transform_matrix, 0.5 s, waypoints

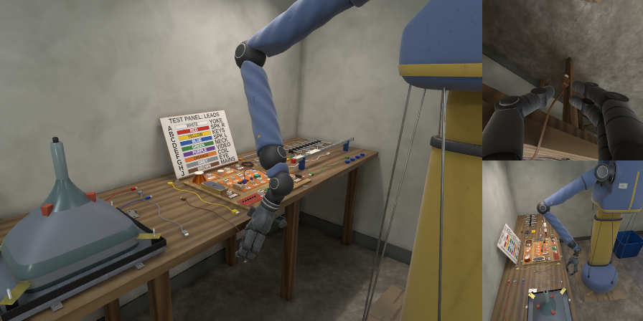R 400 -494 651, 33 -29 -90, 62 79 -3, 29, tips 0 -26 177, 15 25 178, -15 24 178. Base. Camera 960 195 1232, -59 -75 -29, -78 62 0
matrix: -0.716 0.616 0.327 0.400 0.543 0.787 -0.293 -0.494 -0.438 -0.032 -0.898 0.651; gripper: 0.029; thumb: 0.000 -0.026 0.177; index: 0.015 0.025 0.178; middle: -0.015 0.024 0.178
base: 0.000 0.000 0.000

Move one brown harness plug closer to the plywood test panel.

matrix: -0.724 0.616 0.312 0.362 0.545 0.787 -0.290 -0.506 -0.424 -0.040 -0.905 0.692; gripper: 0.035; thumb: 0.000 -0.029 0.177; index: 0.015 0.028 0.178; middle: -0.015 0.028 0.179
